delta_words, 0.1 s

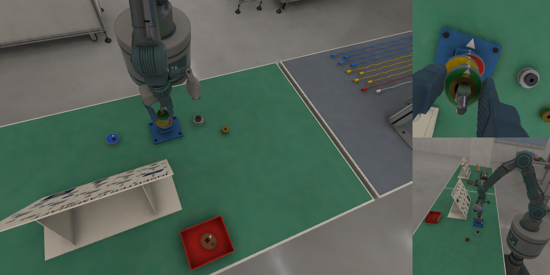R -91 624 428, 9 100 4, 93 -10 36, 42. Base. Camera 746, 6 88 47, 100 -7 0

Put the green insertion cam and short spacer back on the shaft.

R down 8 tipaway 0 close 10 B500500500
